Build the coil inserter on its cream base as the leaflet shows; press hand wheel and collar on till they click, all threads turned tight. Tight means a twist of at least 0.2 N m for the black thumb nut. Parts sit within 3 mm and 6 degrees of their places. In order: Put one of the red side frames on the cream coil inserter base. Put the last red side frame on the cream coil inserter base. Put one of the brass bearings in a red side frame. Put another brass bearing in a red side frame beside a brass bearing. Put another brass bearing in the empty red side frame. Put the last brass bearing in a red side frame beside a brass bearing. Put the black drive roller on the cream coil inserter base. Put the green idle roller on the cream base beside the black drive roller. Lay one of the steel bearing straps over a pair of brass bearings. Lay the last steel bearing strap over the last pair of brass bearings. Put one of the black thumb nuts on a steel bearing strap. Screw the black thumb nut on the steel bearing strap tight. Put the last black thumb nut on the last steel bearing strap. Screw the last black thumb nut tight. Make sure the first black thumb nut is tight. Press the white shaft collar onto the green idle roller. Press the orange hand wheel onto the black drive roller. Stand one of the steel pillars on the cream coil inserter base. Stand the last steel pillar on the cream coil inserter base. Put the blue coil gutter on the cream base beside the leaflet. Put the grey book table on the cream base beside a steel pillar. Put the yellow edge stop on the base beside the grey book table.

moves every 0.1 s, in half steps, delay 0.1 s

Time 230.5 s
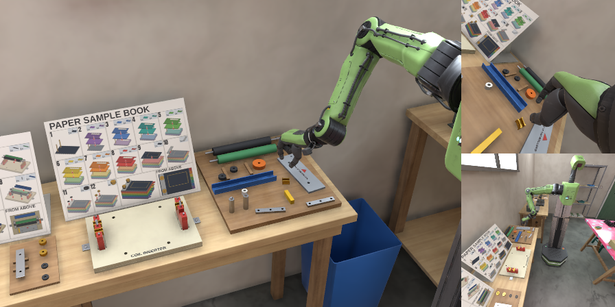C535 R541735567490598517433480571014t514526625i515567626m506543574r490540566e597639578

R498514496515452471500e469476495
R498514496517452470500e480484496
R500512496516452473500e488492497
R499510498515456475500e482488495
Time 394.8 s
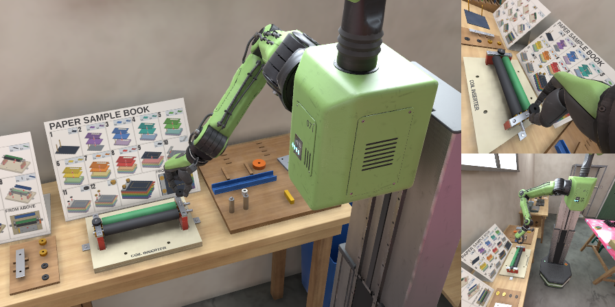C535 R461728524500600500416499554012t516525625i516559626m507545563r490543557e525632548

R500526509502502499500
R501520502
R499512498500502500500
hold
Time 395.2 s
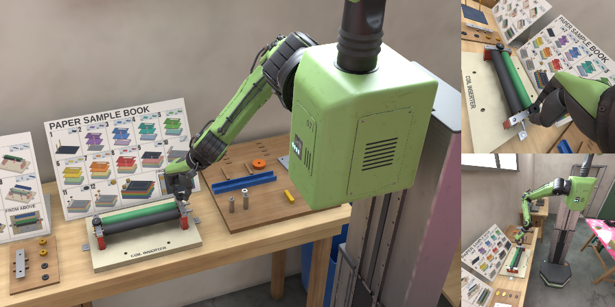C535 R461733525500600501416499555012t516525625i516559626m507545563r490543557e531640545

hold
hold
R500500500
R500502500
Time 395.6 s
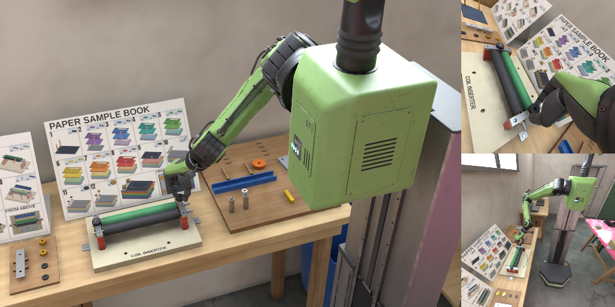C535 R461734525500600501417499555012t516525625i516559626m507545563r490543557e531641545

R499504498
R499506498500502500500
R500508500
R500508500500502500500
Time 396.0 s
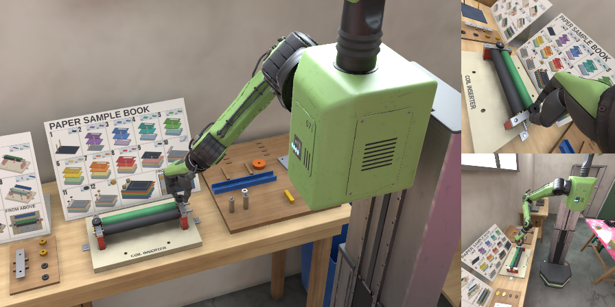C535 R460735525500600501417499556012t516525625i516559626m507545563r490543557e532643544

R500510500500502500500
R500512500500502500500
R500510500500502500500
R500506500
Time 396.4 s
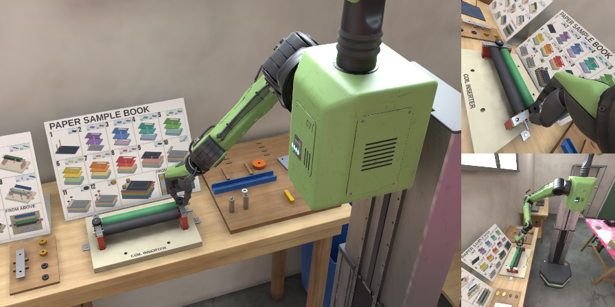C535 R460737525500600501418500557012t516525625i516559626m507545563r490543557e534646542

R500504500
hold
hold
R504500494496512502500t500511497i502489496
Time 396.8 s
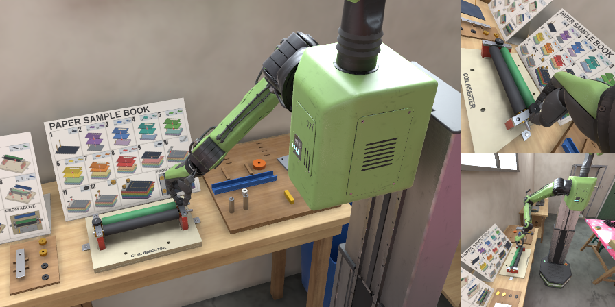C535 R461738525500600501418500557011t516525625i516559626m507545563r490543557e534648542

R506500490493526503500t500508498i501492497
R506500490491554509500t501508498i502490496
R505500493492580511500t502508498i502486495
R505500493492594515500t503509498i503484495r500501499
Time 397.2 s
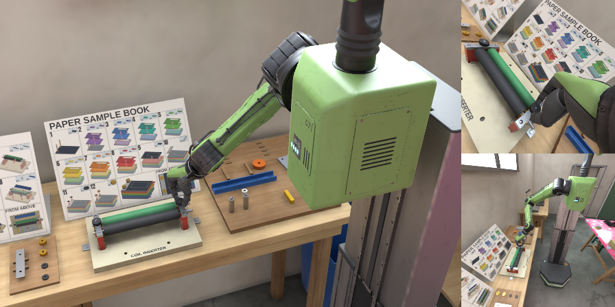C535 R461738525496600497436500577010t514528624i515561626m507545563r490543557e536651539

R505500493494596516500t503510498i503482494
R504500494494596516500t503512497i504480493
R503500492497598517500t502514496i503479492
R500498491502598519500i502480493
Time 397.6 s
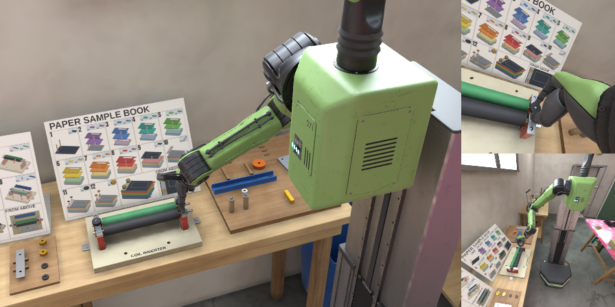C535 R462738525483599500499500600009t515528624i517561626m507545563r490543556e535665529

R499500489504594518500
R497500490508580516500t503514496
R498500492509564514500
R497500495506538508500
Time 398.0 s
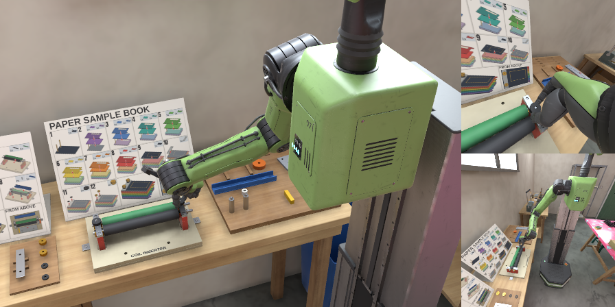C535 R462738524476596517556499583009t514528624i515561626m507545563r490543556e528676517

hold
hold
R494500505497488499500t502510498i502485495
R491502513496472497500t501504500i501495499
